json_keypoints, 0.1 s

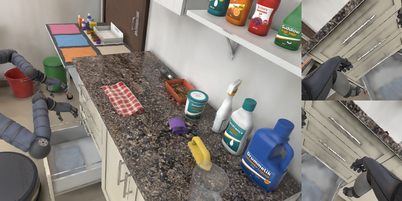R 481 -95 548, 21 2 -98, 98 6 21, 62, tips 15 8 125, 21 85 125, 4 85 125, -13 86 122, -27 88 110. L 482 162 547, 20 -1 -98, -98 7 -21, 62, tips 15 -8 124, 21 -86 125, 4 -85 125, -13 -86 122, -27 -88 109. Base. Camera 269 -1289 1509, 45 69 -56, 87 -47 12
{"right": {"points": [456.7, -96.8, 665.6, 441.3, -97.6, 539.7, 521.4, -92.3, 556.6], "thumb": [14.9, 8.2, 124.7], "index": [20.7, 85.1, 125.4], "middle": [4.1, 85.4, 125.4], "ring": [-12.6, 85.7, 121.6], "little": [-27.1, 87.9, 109.5]}, "left": {"points": [457.6, 163.9, 664.9, 442.0, 164.9, 539.0, 522.3, 159.4, 555.9], "thumb": [15.0, -8.4, 124.2], "index": [20.7, -85.6, 125.1], "middle": [3.8, -85.5, 125.2], "ring": [-12.8, -85.6, 121.7], "little": [-27.5, -87.7, 109.0]}, "base": [0.0, 0.0, 0.000]}

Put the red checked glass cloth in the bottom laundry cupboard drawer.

{"right": {"points": [456.7, -96.8, 687.0, 441.4, -97.5, 561.1, 521.6, -92.2, 578.1], "thumb": [14.9, 8.3, 124.7], "index": [20.8, 85.5, 125.2], "middle": [3.9, 85.8, 125.2], "ring": [-12.3, 85.8, 121.5], "little": [-27.0, 87.9, 109.5]}, "left": {"points": [457.7, 163.9, 685.6, 441.8, 164.9, 559.7, 522.5, 159.4, 576.6], "thumb": [15.0, -8.3, 124.2], "index": [20.6, -85.4, 125.1], "middle": [3.8, -85.4, 124.9], "ring": [-12.5, -86.0, 121.5], "little": [-27.7, -87.9, 109.3]}}
